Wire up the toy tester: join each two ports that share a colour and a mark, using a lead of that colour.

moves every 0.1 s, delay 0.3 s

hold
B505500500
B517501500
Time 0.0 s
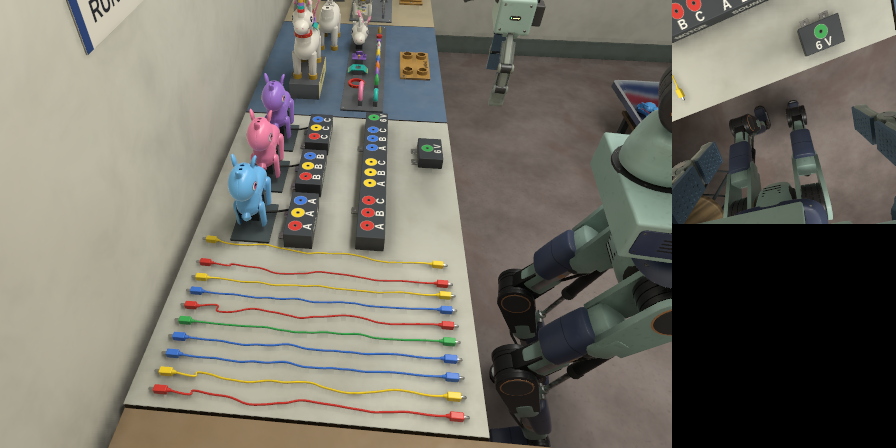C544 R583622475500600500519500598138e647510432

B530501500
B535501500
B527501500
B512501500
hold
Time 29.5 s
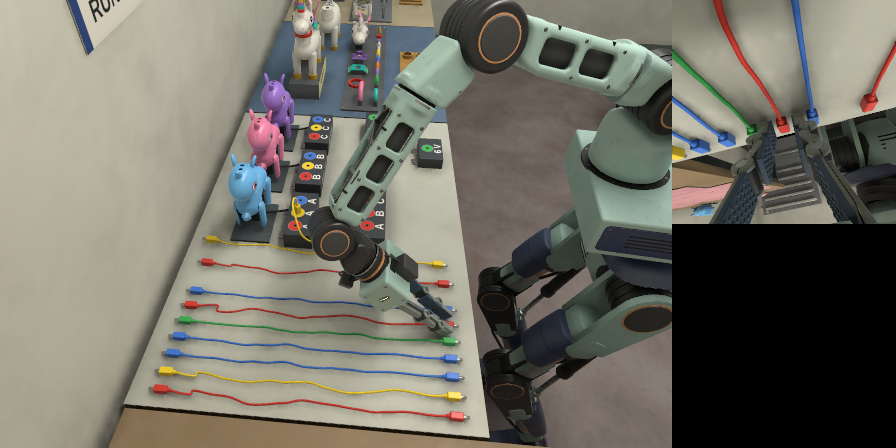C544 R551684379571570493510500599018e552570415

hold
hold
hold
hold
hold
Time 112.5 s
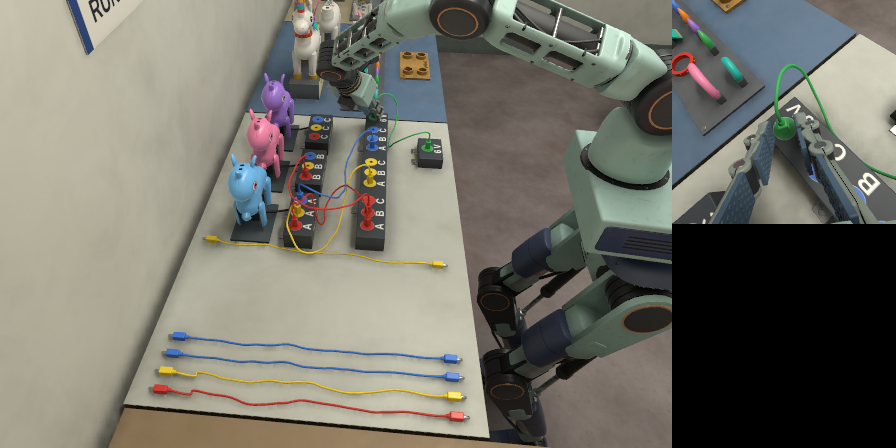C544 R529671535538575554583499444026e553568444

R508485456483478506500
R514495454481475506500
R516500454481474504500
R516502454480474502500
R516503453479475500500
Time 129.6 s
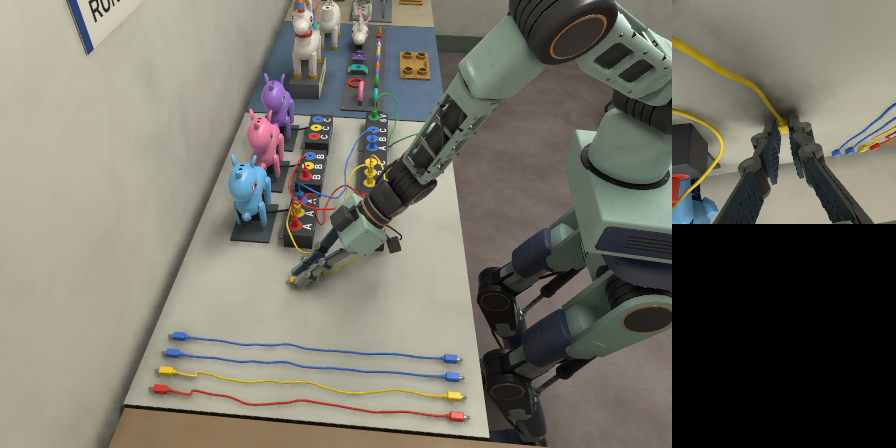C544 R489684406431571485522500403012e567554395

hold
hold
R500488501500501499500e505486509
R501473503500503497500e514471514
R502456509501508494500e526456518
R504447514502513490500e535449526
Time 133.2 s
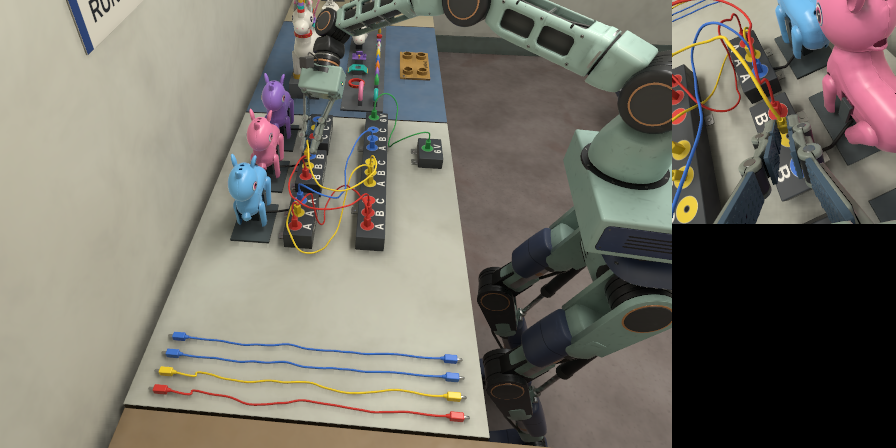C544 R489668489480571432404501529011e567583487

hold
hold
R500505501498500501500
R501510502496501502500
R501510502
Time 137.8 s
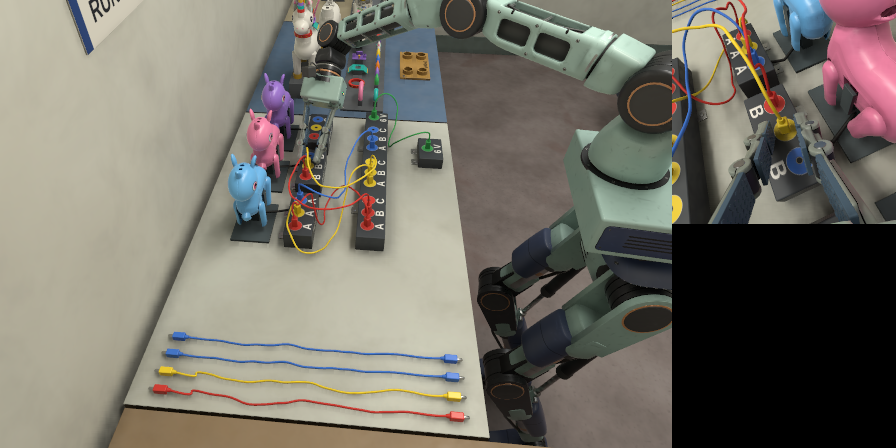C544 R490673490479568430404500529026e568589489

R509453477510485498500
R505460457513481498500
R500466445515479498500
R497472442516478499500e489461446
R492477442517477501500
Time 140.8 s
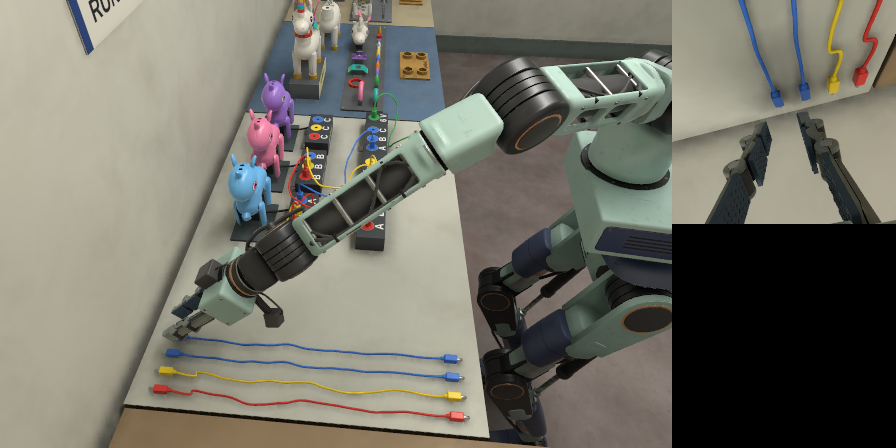C544 R438677373430571508490501400034e560581387

hold
hold
R500500501
R500500501
R500500501
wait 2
R501507499500500500494
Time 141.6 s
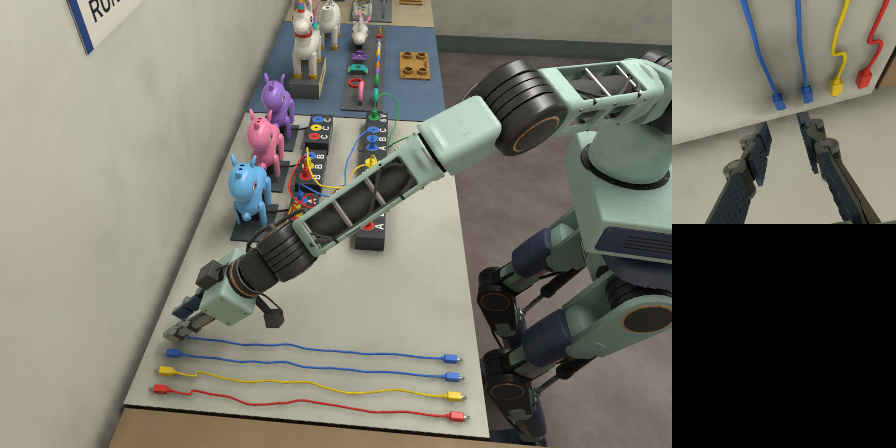C544 R437677374430571507490500400034e559581387

R503514498500500500490
R502517499
R500514500
R500510501
R500506500
hold
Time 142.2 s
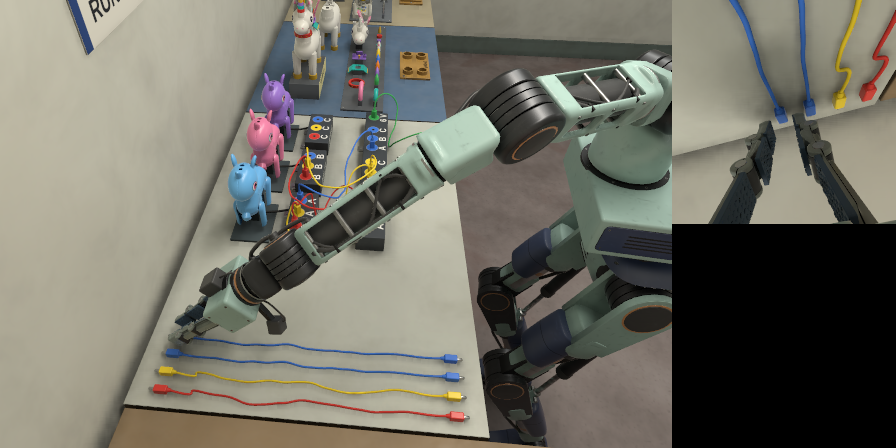C544 R438682373430571507490500400024e559585386

hold
hold
R500503500500500500476
hold
hold
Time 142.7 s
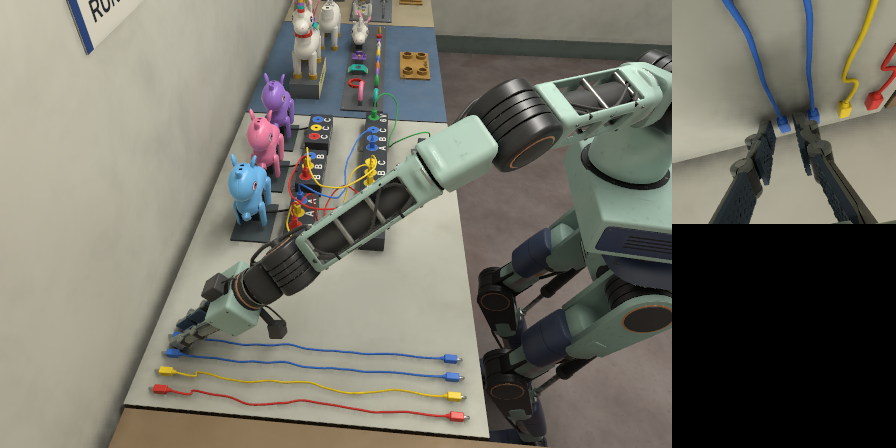C544 R438684374430571507490501400024e559587385

hold
hold
hold
hold
hold
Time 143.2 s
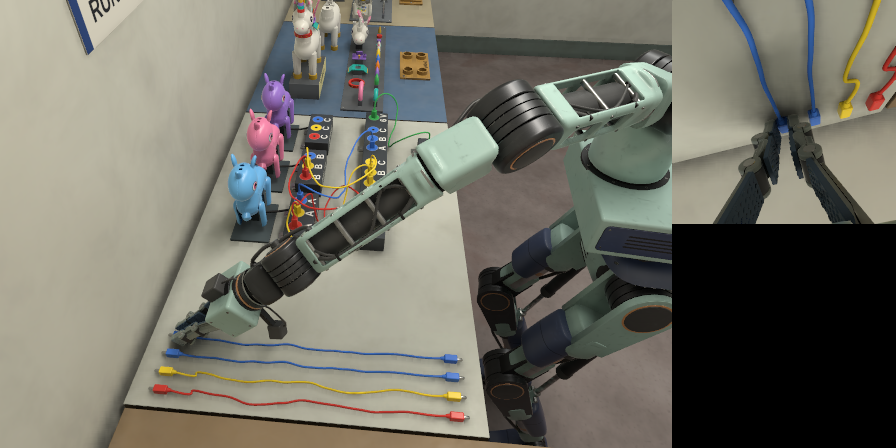C544 R438685374430571507490501400011e559587385

R503489502500502498500
R507475506500504497500
R516461515499509495500
R525457524498515491500e510454508
R532458530497518489500e510455510
R536463535497520488500
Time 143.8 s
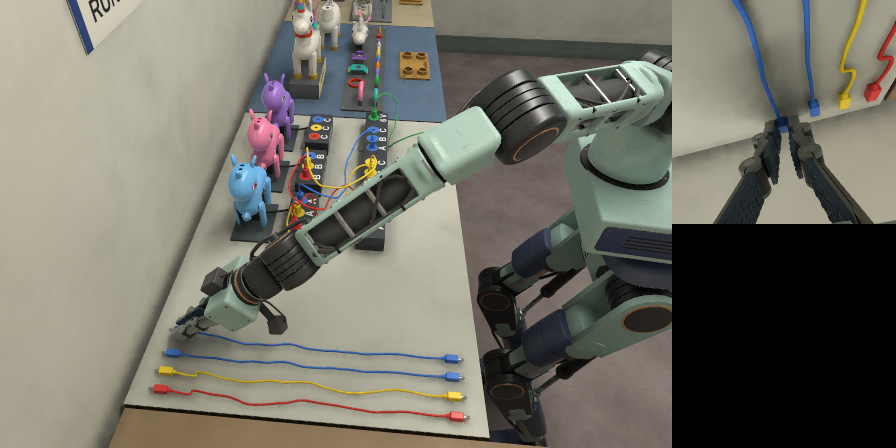C544 R440678376432573510486501401011e561577386

R538469539496521488500
R540472541495521488500
R541477542494520488500
R542481543494520489500
R543484544494519490500
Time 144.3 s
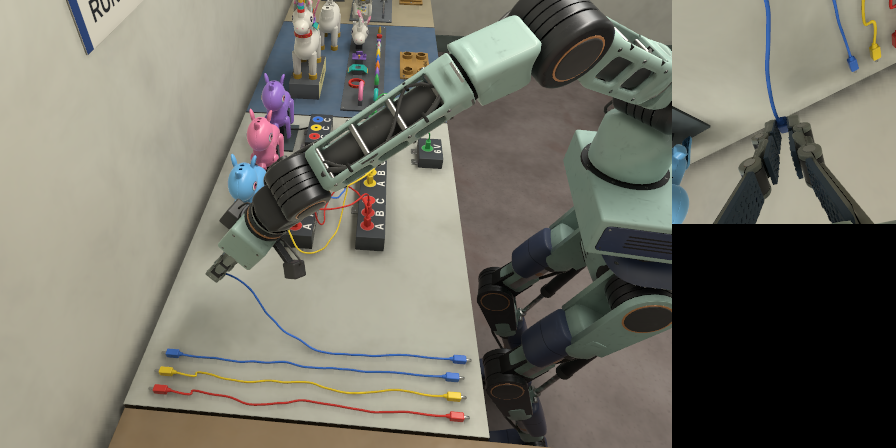C544 R457658391451584524456500410011e567558392

R544486545493519491500
R544489546492518492500e514475525
R544491547492518492500
R544493548492518493500
R543494549491518494500
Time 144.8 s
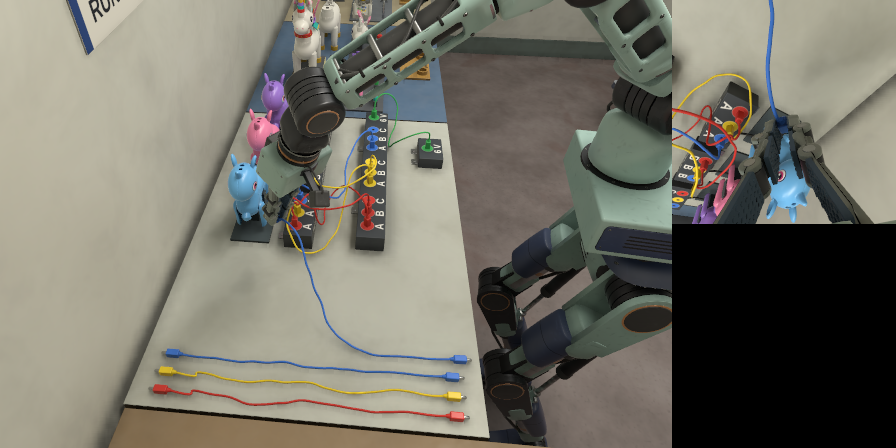C544 R480648414476593526427500431011e574540405

R543496549490519494500
R542497549490519495500
R541498551490519495500
R540498552489519496500
R538499553488520497500e510493530
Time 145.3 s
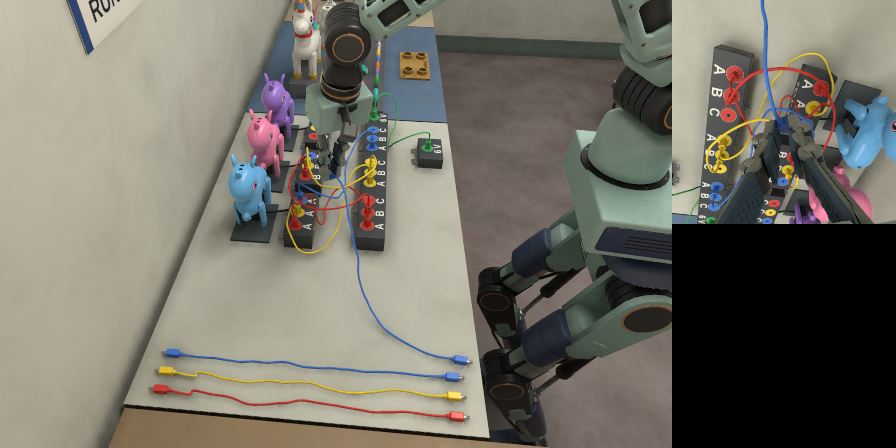C544 R504644440493599514408500460011e583528422

R535499553487522498500e507497530
R530499554486524500500e505501534
R527500555485525501500e502505537
R521501554485526503500
R514501552485527504500
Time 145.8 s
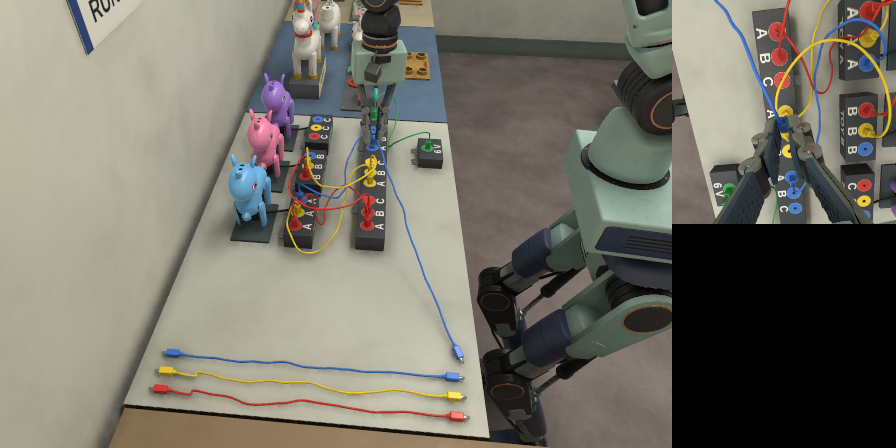C544 R526643468500600493400500498011e589523439

R508502550485528506500
R503503548485528509500
R499504546486529511500
R497507544488530512500
R495514541489529513500
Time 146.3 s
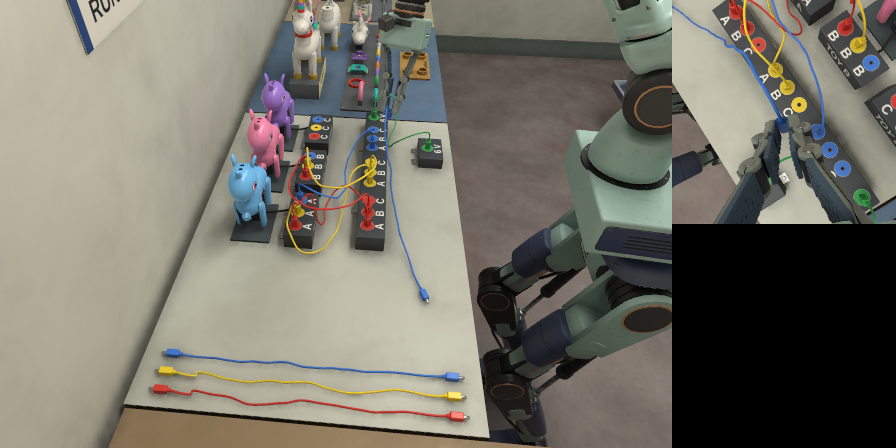C544 R536644497483593467412501547011e590528461

R495524539491527513500e506521534
R496537529494520510500e501525531
R497544515497512506500e497526527
R498540506499506503500e496523520
R500531501e495517512
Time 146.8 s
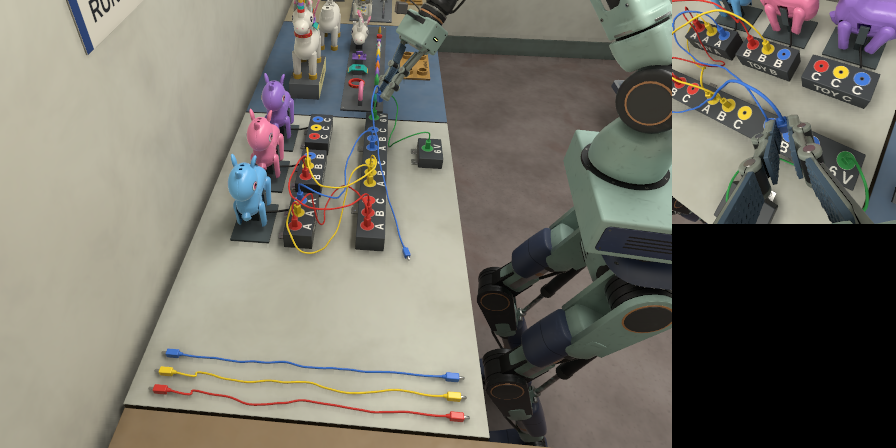C544 R535650521445576467449500586011e594538482

R500516499
hold
hold
R500499500500500500500
R500501500
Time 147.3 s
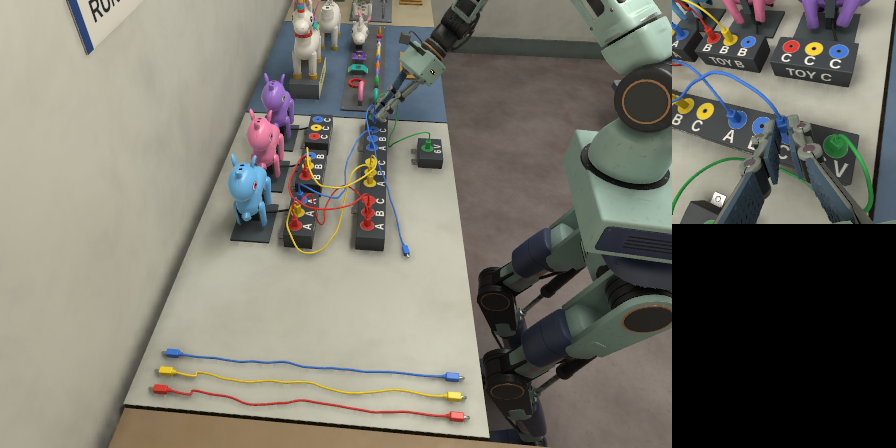C544 R534668525436572471459500591011e593549492

R499505500
R499509500
R499509501
R500506501
R500505500
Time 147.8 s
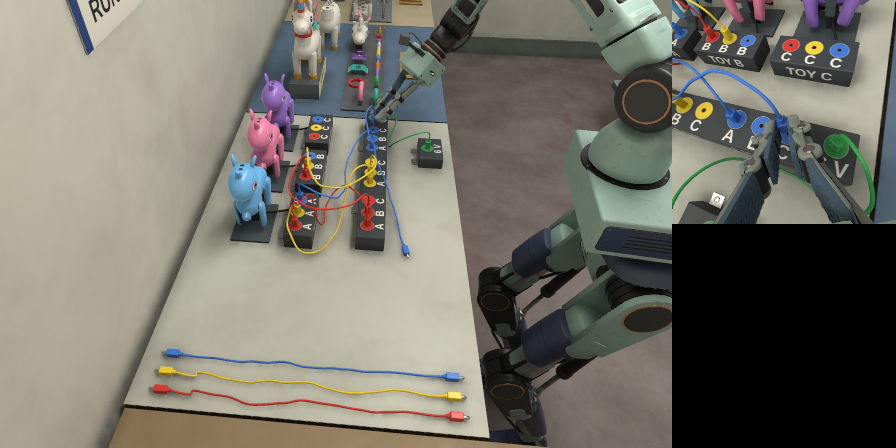C544 R534669525437572471459500591011e593550492

R500505500
R500504500
hold
hold
R500508500
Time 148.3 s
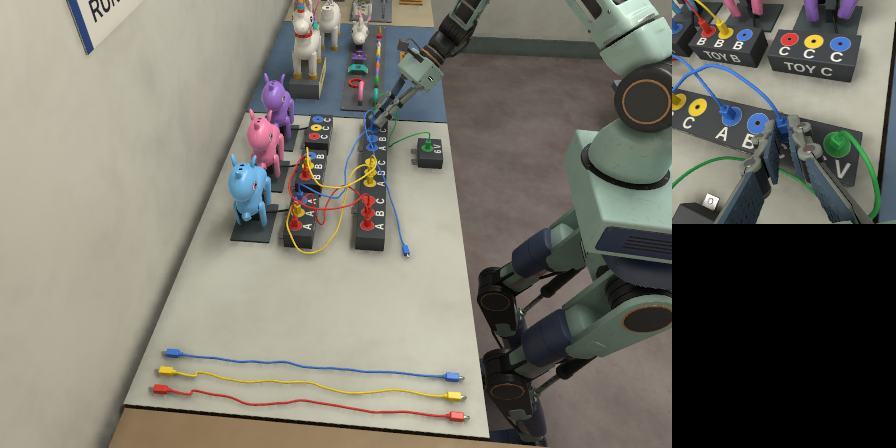C544 R534672525436572471459500591011e592552494

R500514500
R500517500
R500519500
hold
hold
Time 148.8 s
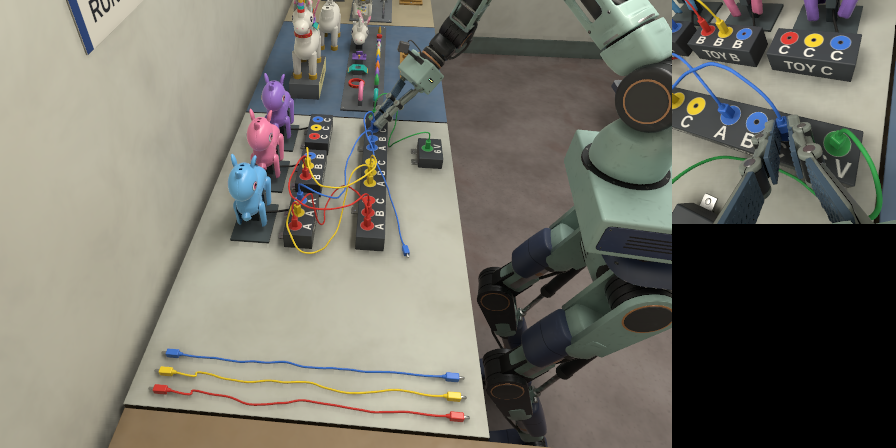C544 R534674525435571471459500591011e592554496

hold
R500508500
R500501500
R500499500
R500499500
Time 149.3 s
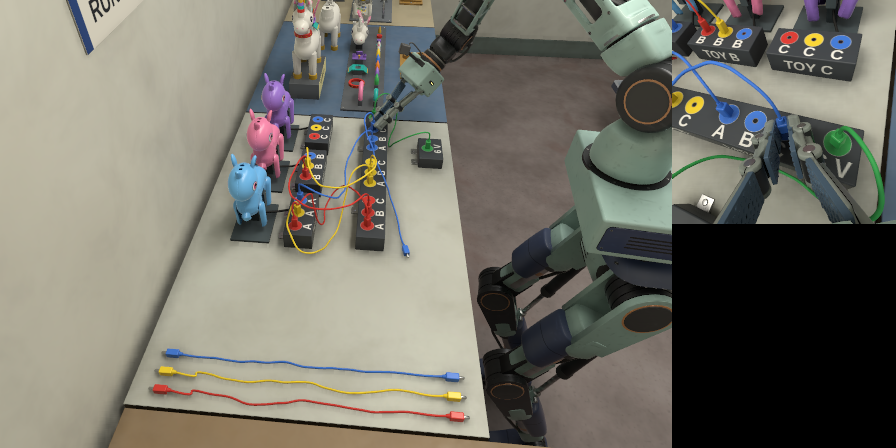C544 R534674525435570471459500591011e592555496

hold
hold
R500499500500500500515
hold
hold
hold
